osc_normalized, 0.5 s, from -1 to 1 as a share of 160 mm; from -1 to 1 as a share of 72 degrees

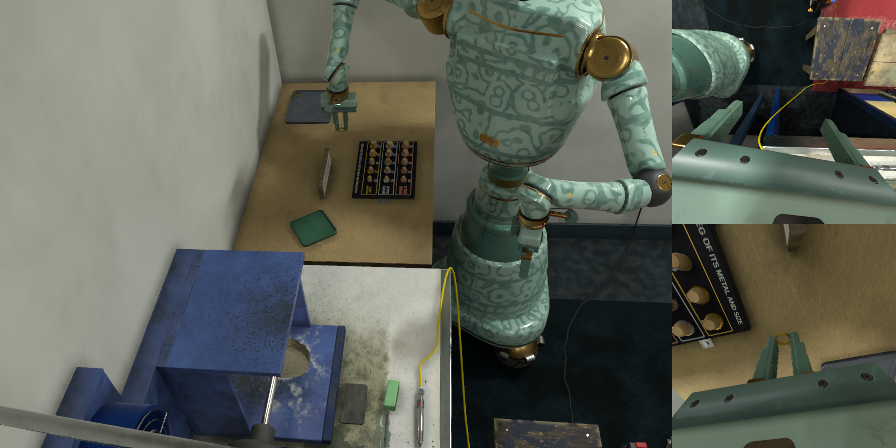R 198 -504 68, 0 -1 -100, 55 -83 1, 18. L 414 263 139, 0 0 -100, 93 37 0, 110. Base. Camera 1426 641 1358, -49 -49 -72, -63 77 -10

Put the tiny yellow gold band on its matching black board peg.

[0.329, 0.638, -0.001, 0.002, -0.002, 0.000, 1.00, 0.000, 0.000, 0.000, 0.000, 0.000, 0.000, -1.00, 0.000, 0.000, 0.000]
